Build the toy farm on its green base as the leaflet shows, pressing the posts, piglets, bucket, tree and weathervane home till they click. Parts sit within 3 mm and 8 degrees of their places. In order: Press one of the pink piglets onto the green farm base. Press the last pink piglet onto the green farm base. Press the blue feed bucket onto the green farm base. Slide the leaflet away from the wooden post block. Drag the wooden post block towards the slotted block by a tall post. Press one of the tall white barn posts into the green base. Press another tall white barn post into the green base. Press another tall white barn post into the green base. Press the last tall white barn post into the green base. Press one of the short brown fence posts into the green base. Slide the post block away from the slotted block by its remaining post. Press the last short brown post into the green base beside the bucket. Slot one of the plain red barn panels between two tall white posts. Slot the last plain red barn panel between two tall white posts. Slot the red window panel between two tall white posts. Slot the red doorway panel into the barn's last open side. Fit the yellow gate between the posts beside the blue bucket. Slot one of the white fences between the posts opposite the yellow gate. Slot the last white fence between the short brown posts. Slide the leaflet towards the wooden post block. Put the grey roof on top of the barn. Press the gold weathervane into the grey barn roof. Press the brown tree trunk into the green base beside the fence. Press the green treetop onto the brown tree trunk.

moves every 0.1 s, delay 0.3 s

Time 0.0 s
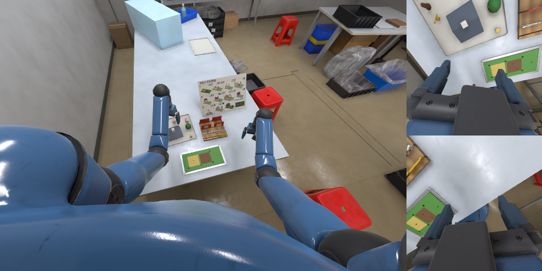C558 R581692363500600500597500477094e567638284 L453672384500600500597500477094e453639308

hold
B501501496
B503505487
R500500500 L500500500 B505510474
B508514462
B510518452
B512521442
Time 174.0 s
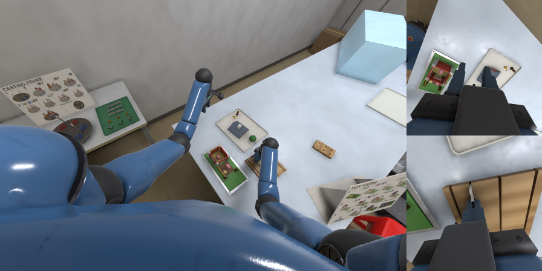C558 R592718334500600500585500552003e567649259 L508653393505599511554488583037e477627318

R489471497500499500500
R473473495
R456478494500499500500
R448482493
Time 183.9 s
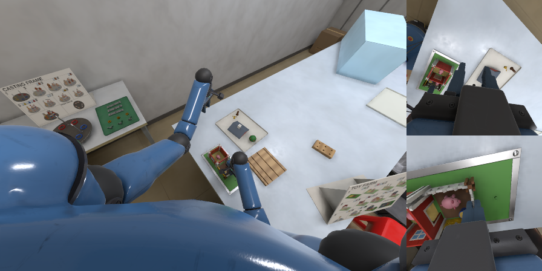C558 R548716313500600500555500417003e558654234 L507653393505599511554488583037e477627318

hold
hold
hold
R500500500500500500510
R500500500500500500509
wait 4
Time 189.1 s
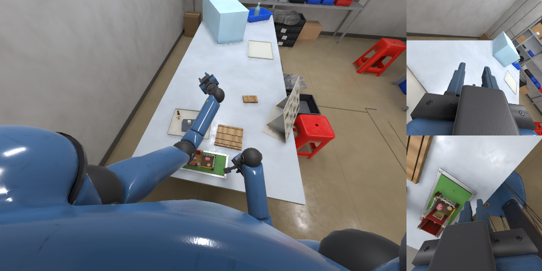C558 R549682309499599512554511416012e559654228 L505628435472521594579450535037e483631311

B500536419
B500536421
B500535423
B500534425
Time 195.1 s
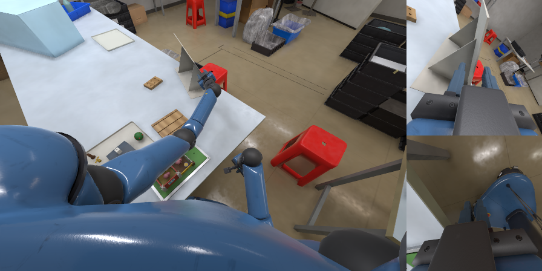C558 R549682309499599512554511416012e559654228 L502632449473521594579450534037e483622320

L499500503
L500500500
L500499499500500500464
hold
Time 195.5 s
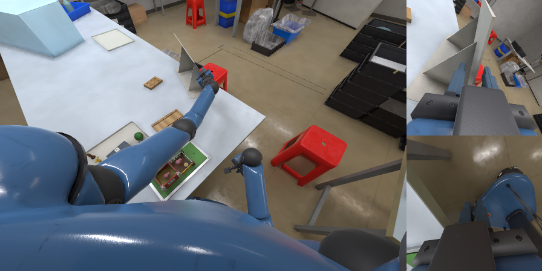C558 R549682309499599512554510416012e559654228 L500633455473521594579450534037e484614327

hold
L500500500
hold
hold
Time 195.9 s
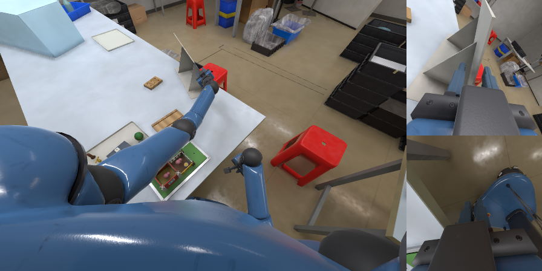C558 R549682309499599512554511416012e559654228 L500633455473521594579450534033e484614327

hold
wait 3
L494500498500503500500
L488500496500507500500
L483499494500511500500
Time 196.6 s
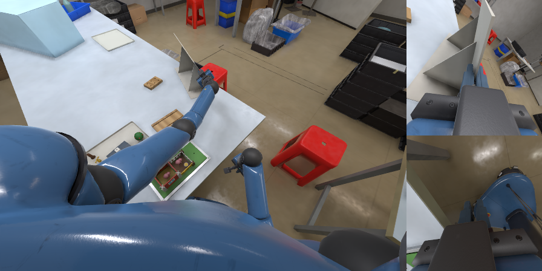C558 R549682309499599512554511416012e559654228 L500633455473521594580450534007e484614327

L480499493500513500500
L478498493500513500500
L477498493501512500500
L476498493501513500500
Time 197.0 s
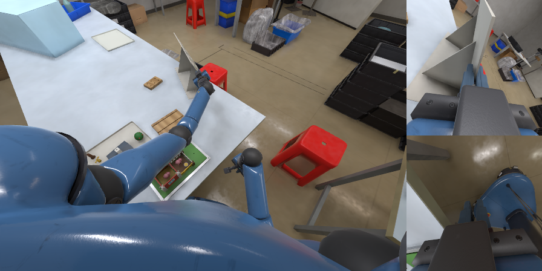C558 R549682309499599512554511416012e558654228 L495633454482522596582450527008e477622322

L475499494501514500500
L473499495501515500500
L472499495501515500500
L472499495501515500500
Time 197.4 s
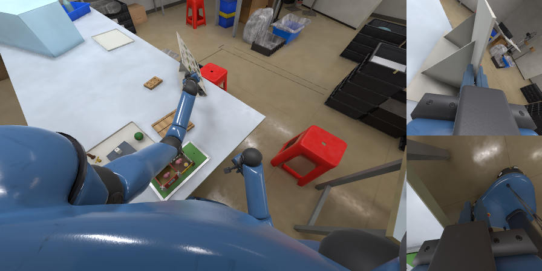C558 R549682309499599512554511416012e559654228 L485633450502523597586450510008e466632316

L471499495501515500500
L469499495502516500500
L468498495502516500500
L467498494501515500500
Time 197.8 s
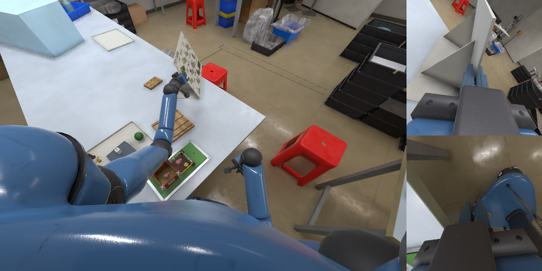C558 R549682309499599512554511416012e559654228 L473633448524523594586450490008e456634314

L467498494501515500500
L468499494501514500500
L467498492501513500500
L467498490501512499500
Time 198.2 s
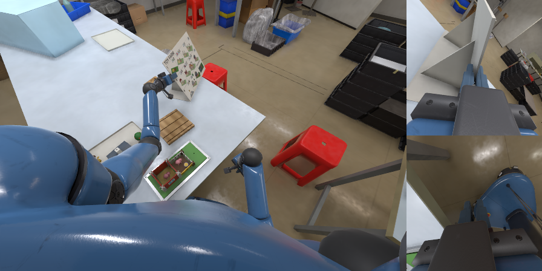C558 R549682308499599512554511416012e559654228 L458633446545522586581450470008e444631317

L467499489501511499500
L468499487501510500500
L468498485500509500500
L469498483500508500500
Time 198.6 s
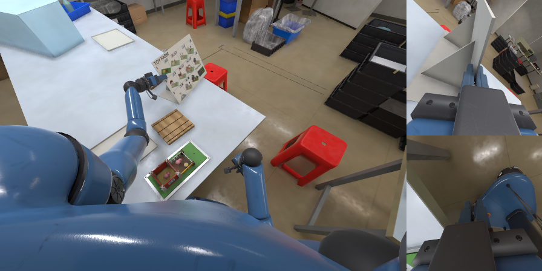C558 R549682308499599512554511416012e559654228 L443633443562522575573450454008e432623323

L470499480501506500500
L471499478501504499500
L472499477501503499500
L473500476500503500500
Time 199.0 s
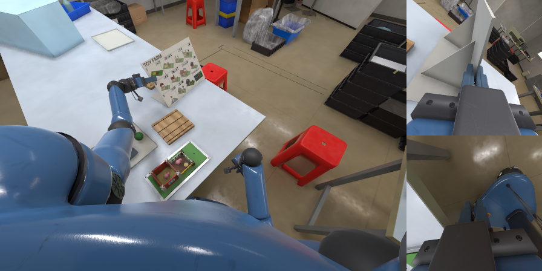C558 R549682308499599512554511416012e559654228 L429633437572522566566450444008e421614326

L475501476
L479501479
L484501483
L489501489
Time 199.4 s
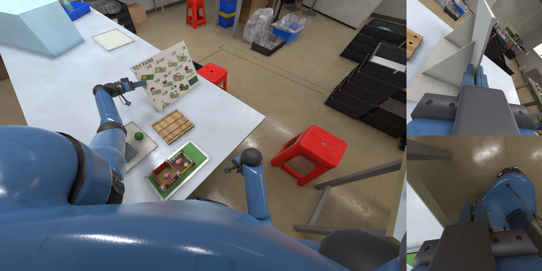C558 R549682309499599512554510416012e559654228 L416633427576522562563450440008e413613323

L495501495
hold
hold
L500501500501500499529
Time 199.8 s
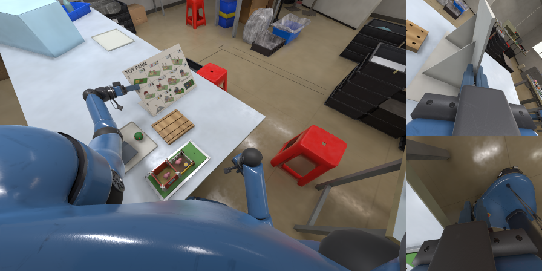C558 R549682309499599512554511416012e559654228 L408633419576522561563450440007e410615319

hold
hold
L500501500500500500500
hold
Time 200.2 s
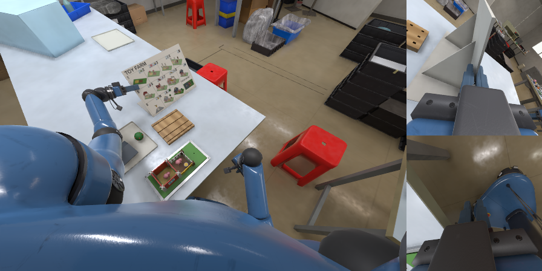C558 R549682309499599512554511416012e559654228 L408633419576521561562450440007e410615318

hold
hold
hold
L498499497
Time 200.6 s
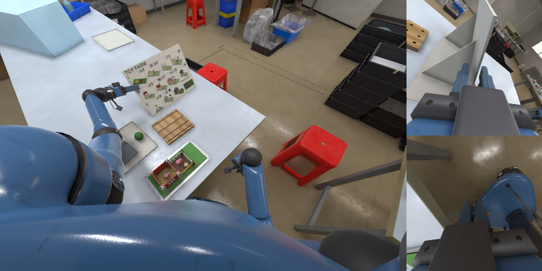C558 R549682309499599512554510416012e559654228 L408633419576522561562450440033e410615318

L492497492
L484495487
L479493483
L481491477
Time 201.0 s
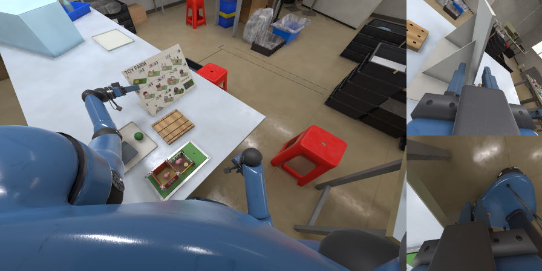C558 R549682309499599512554511416012e559654228 L407633418576521561562450440036e410616318

L488488470
L496485465
L500483462
L502485464
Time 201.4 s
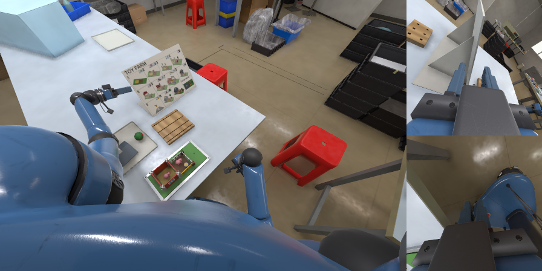C558 R549682309499599512554510416012e559654228 L399630409576521561562450440036e407618314

L502488472
L501492483
hold
hold
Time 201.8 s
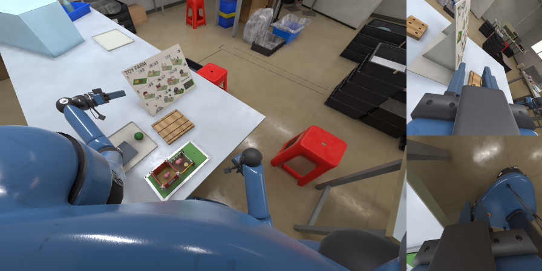C558 R549682309499599512554511416012e559654228 L399623394576522562563450440036e409628303

L501500500
hold
hold
R500499500 L500498500
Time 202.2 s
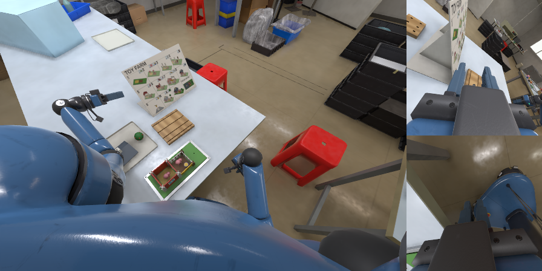C558 R549682309499599512554510416012e559654228 L399622391576521561562450440036e409630301

R500495500e500495500 L500495500e500495500
R500490500e500490500 L500490500e500490500
R500485500e500485499 L500485500e500485500
R500481499e500481500 L500481499e500481500
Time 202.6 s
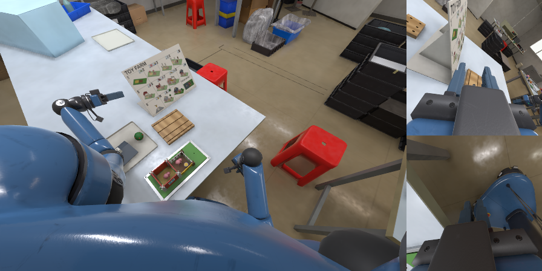C558 R549681309499599512554510416012e559654228 L399622391576521561562450440036e410630301

R500477499e500479501 L500477499e500479500
R500475500e500480502 L500475500e499479501
R500476500e500480502 L500475500e499479501
R500479500e500480501 L500478500e500479500
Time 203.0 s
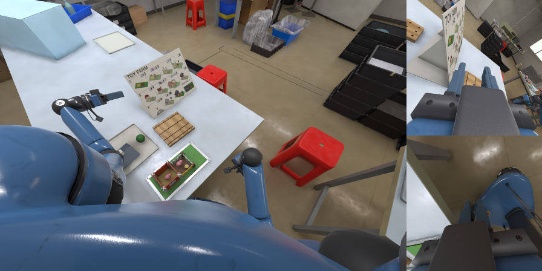C558 R549681308499599512554511416012e559655228 L399621391576521561562450440036e409631301

R500480500e500480500 L500480500e500480500
R500481500e500480500 L500481500e500480500
R500480500e500480500 L500480500e500480500
R500479500e500480500 L500479500e500480500
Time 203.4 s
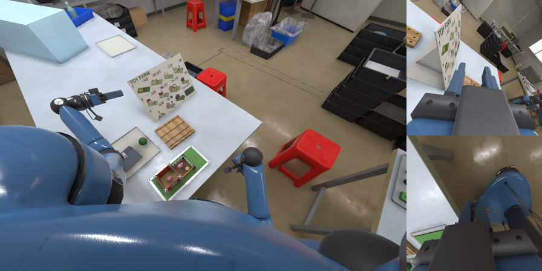C558 R549680308499599512554510416012e559655229 L399620391576521561562450440036e409631301

R500480500e500480500 L500480500e500480500
R500480500e500480500 L500480500e500480500
R500481500e500480499 L500481500e500480500
R500481500e500480500 L500480499e500480500
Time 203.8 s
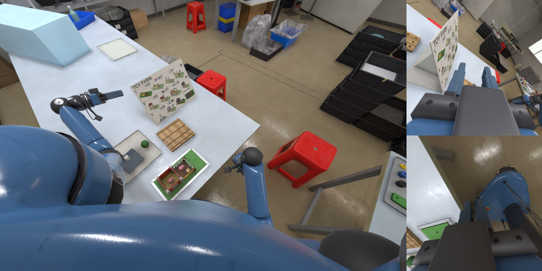C558 R549680309499599512554511416012e559655229 L399620391576521561562450440036e409631301

R500480500e500480500 L500480499e500480500
R500480500e500480500 L500480500e500480500
R500479500e500480500 L500480500e500480500
R500479499e500480500 L500479500e500480500
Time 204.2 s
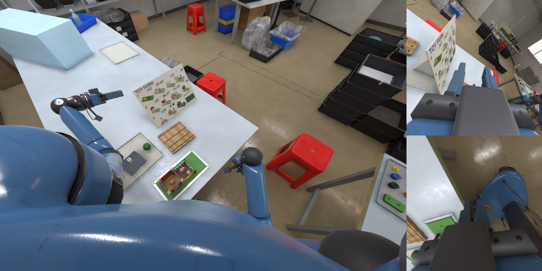C558 R549680309499599512554510416012e559655229 L399620391576521561562450440036e409631301

R500481500e500480499 L500480500e500480500
R500481500e500480499 L501480500e500480500
R500481500e500480499 L501481500e500480500
R500483500e500480498 L500484500e501481499
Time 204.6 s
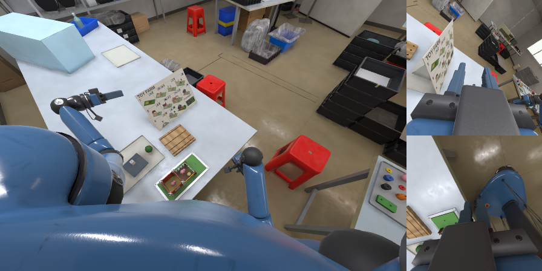C558 R549680309499599512554511416012e559654229 L399620391576521561562450440036e409630301

R500488499e500483497 L500488499e501484499
R500493499e500490498 L500493499e500491499
hold
hold
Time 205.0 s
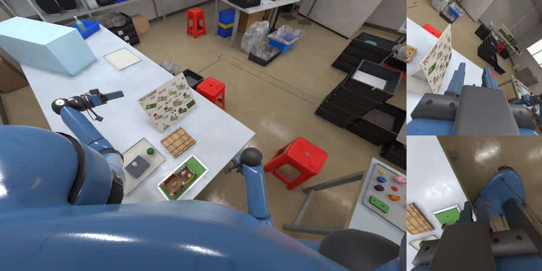C558 R549681309499599512554511416012e559655229 L399621391576521561562450440036e409631301

L503509496498500504500
L506520490495501508500
L509535482492502514500
L510547474489503519500
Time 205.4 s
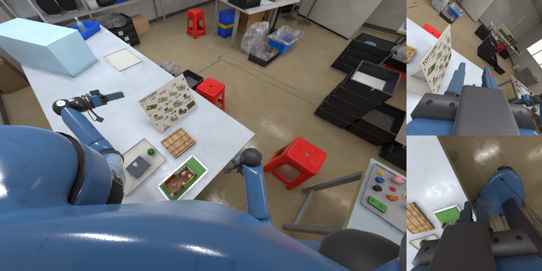C558 R549682308499599512554510416012e559654228 L399622390576522561563450440036e410630301

R501500500 L508553469487503521500
L504554467487503521500
L501553465488504521500
L498552464488504520500
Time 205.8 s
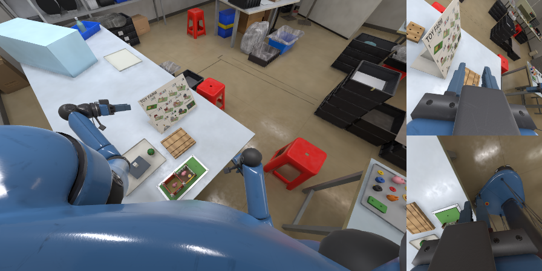C558 R549682308499599512554510416012e559654228 L403640381569548554572458444036e415636296

L496552463487504519500
L494551463488504519500
L492549463488504518500
L490549463488504518500
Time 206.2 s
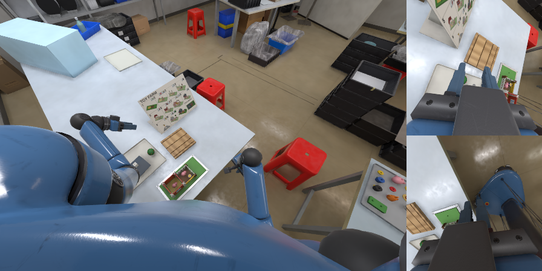C558 R549682309499599512554510416012e559654228 L402664365552576539580473447036e424643288

L488548462488504518500
L487547461488504518500
L486545462489504518500
L486542463489504517500
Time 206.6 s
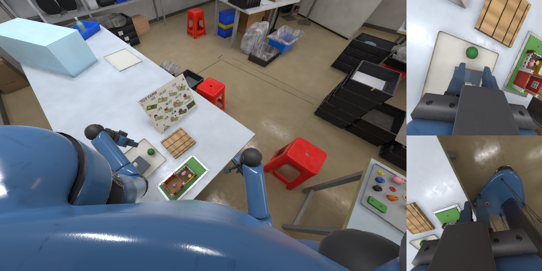C558 R549682309499599512554511416012e559654228 L398687349530593521583486445036e433649280

L489532471491503513500
L492520481494502509500
L496509491
L499503498
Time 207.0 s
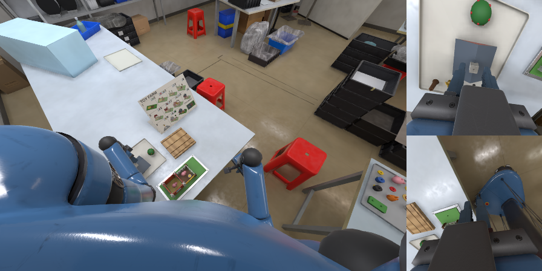C558 R549682309499599512554511416012e559654228 L392706332506600504581497442036e441652271

hold
hold
L500499500500500501500
hold
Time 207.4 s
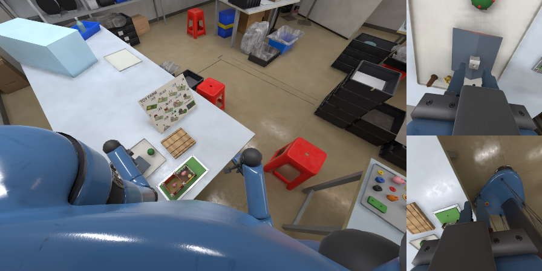C558 R549682309499599512554511416012e559654228 L391710328501600500580500441036e444653269

L501504500
L501512502500499500500
L501518502
L500519501
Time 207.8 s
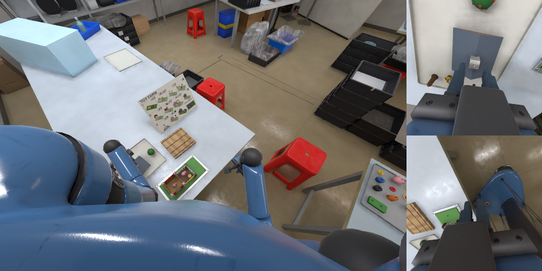C558 R549682309499599512554511416012e559654228 L391710329500600500580500441036e444653269

L500514500
L500506500
hold
hold
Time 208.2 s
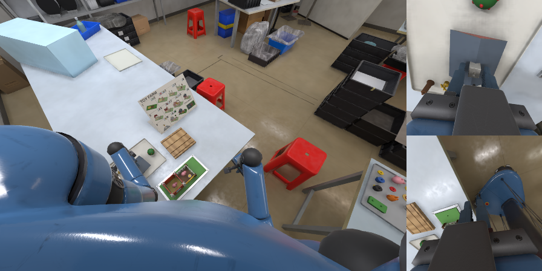C558 R549682309499599512554511416012e559654228 L391718329500600500581500441036e444653269

L501500499500500500464
hold
hold
hold
hold
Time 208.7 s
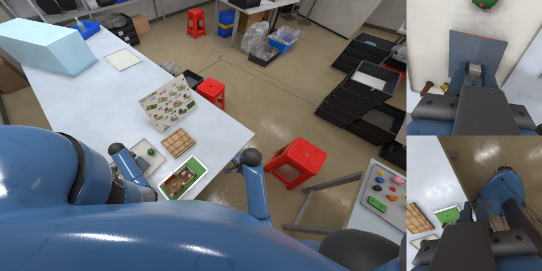C558 R549682309499599512554511416012e559654228 L391719329500600500581500441036e444653269

L500499500
hold
hold
hold
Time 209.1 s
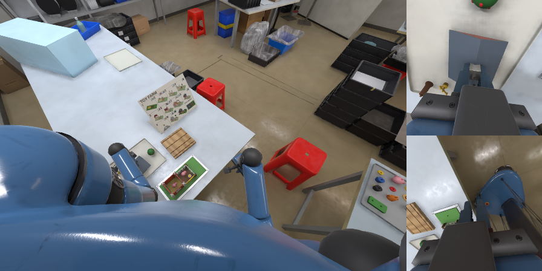C558 R549682309499599512554511416012e559654228 L391719329500600500581500441021e444653269

L500491500
L503481501500499500500
L513472504500495500500
L525466507500489500500
L537465508500484500500
L545469509500480499500
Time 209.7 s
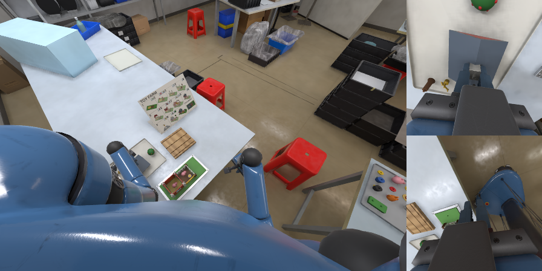C558 R549682309499599512554510416012e559654228 L393713329500600500582500443021e444653268

L551477508500476499500
L555485504500474499500
L556490496500472499500
L556492489500470499500
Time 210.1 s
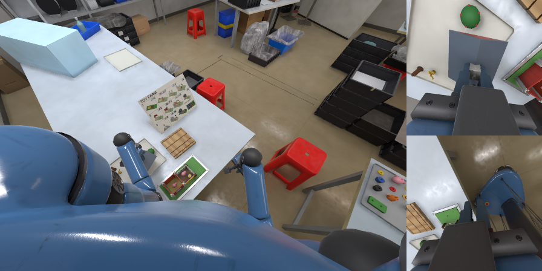C558 R549682309499599512554510416012e559654228 L410699333499600500594501467021e449653265

L552495478500469499500
L547499467500469499500
L541502459500470499500
L536504454500472499500
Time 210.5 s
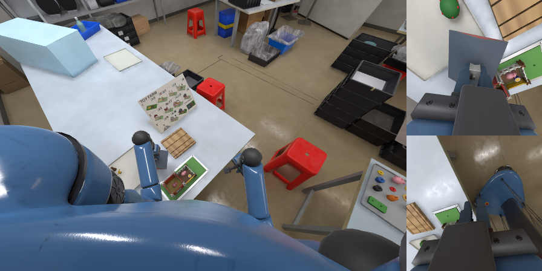C558 R549682309499599512554510416012e559654228 L434694330499600500600501510021e454654256

L530506452500474499500
L525507454500476499500
L519506464500482499500
L512504477500489499500
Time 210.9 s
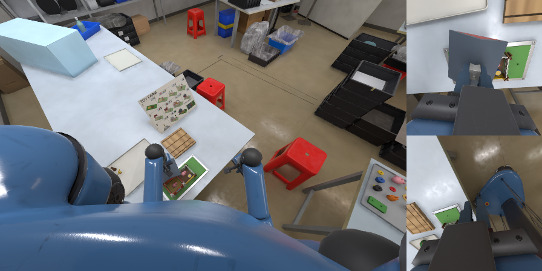C558 R549682309499599512554510416012e559654228 L451695312499600500586501552021e454651236

L505502489
hold
hold
hold
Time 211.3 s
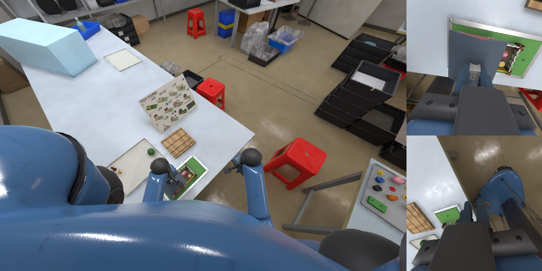C558 R549682309499599512554511416012e559654229 L458697298500600500572500570021e448645220

L500505498500499501500
L500509497
L500510498
L500509500
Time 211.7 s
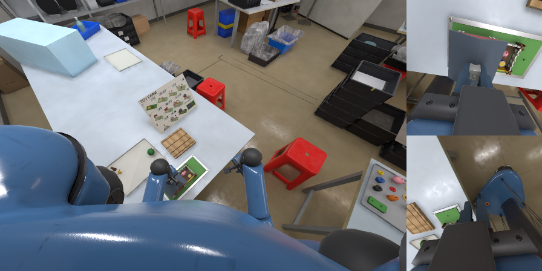C558 R549682309499599512554511416012e559654228 L458698298500600500571500570021e448644218

hold
L500501500
hold
hold
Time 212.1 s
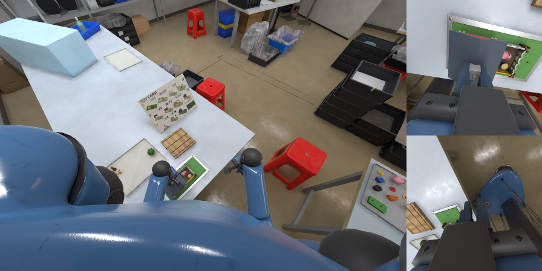C558 R549682309499599512554511416012e559654228 L459702297500600500571500570021e447644218

L500500500
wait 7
L500500500500500500512
hold
hold
hold
hold
hold
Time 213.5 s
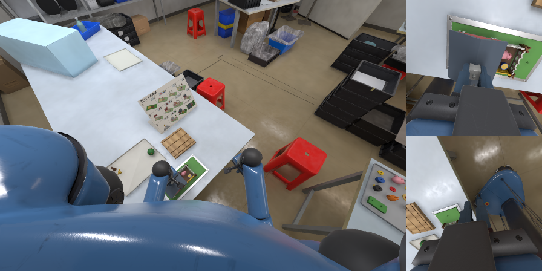C558 R549682309499599512554511416012e559654228 L458702297500600500571500571026e448644218

L500490500
L500481500
L500479500
L499480501499501500485
L496488507499502500500
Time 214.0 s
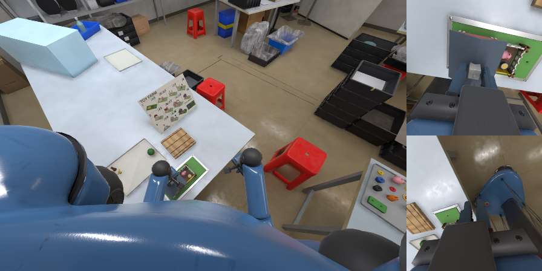C558 R549682309499599512554511416012e559654228 L458700297500600500571500571033e448644218

L491497517500503500500
L482502530500505500500
L474504541500508500500
L470506547500510500500
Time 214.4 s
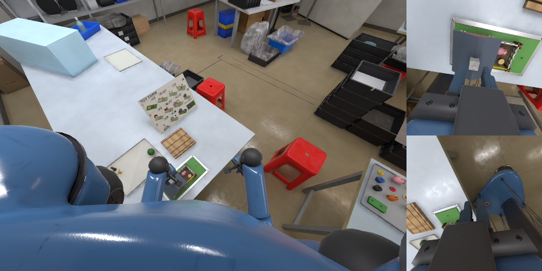C558 R549682309499599512554511416012e559654228 L458692299500600500572500569033e449645220

L468508547500510500500
L464509545500511501500
L461510542501512501500
L458511537501512500500
